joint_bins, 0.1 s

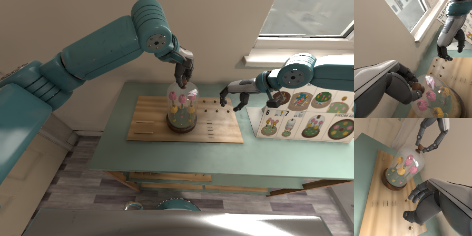R joints 118 56 -125 111 94 -33 1, 494 -202 162, 0 0 -100, 64 77 0, 32, tips 15 23 124, 24 70 126, 7 71 125. L joints 87 19 -68 101 55 -83 46, 524 -12 257, 2 -3 -100, -87 50 -3, 19, tips 16 -29 124, 23 -64 126, 6 -62 125. Torso joints 302. Base. Camera 144 2 548, 59 1 -80, 2 -100 0

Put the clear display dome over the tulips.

128 128 128 128 128 128 128 87 128 128 128 128 128 128 128 128 128 128 128 128 128 128 128 128 57 128 129 128 128 127 128 128 127 128 128 128 128 128
